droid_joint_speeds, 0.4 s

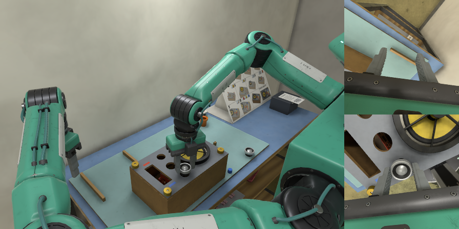R joints 113 -5 -102 96 -68 75 115, 426 166 160, 0 0 -100, -35 -94 0, 40. L joints 110 63 -100 88 99 -99 -42, 602 464 222, 0 -1 -100, 92 40 0, 56. Torso joints 545. Base. Camera 15 618 716, 62 -59 -51, -69 -72 0

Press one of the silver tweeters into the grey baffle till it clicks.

[-0.02, 0.00, -0.02, 0.01, -0.02, -0.02, 0.01, 0.72, 0.00, 0.00, 0.00, 0.00, 0.00, 0.00, 0.00, 0.49, 0.000, 0.000, 0.000, 0.000]
